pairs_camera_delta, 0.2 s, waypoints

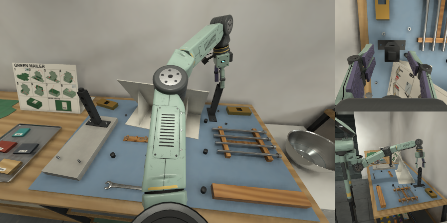R 273 -155 656, 25 74 62, -9 66 -75, 62. Base. Camera 557, 0 -75 -66

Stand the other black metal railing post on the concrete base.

position x=+4 y=+21 z=+17 rotation rx=-0.5 ry=-0.4 rz=-0.3
